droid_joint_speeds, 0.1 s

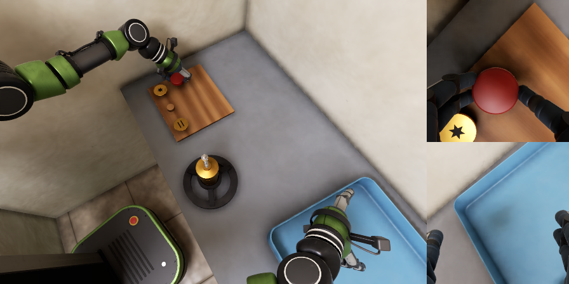R joints 24 8 91 44 -48 84, 655 -431 972, 57 -36 -74, -69 -69 -21, 126, tips 0 -75 146, 12 74 147, -12 74 147. L joints 8 25 55 39 -59 90, 681 258 838, 21 12 -97, 47 -88 0, 44, tips 0 29 144, 12 -31 146, -12 -32 146. Torso joints 734. Base. Camera 428 -285 1522, 24 34 -91, 75 -66 -5

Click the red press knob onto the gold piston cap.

[0.00, 0.00, 0.00, 0.00, 0.00, 0.00, 0.00, 0.000, 0.000, 0.000, 0.000, 0.000, 0.000, 0.000, 0.000, 0.000, -0.02, -0.04, 0.21, -0.07, -0.12, 0.14, 0.77, 0.000, 0.000, 0.000, 0.000, 0.000, 0.000, 0.000, 0.000, 0.000, 0.000, 0.000, 0.000, 0.00]
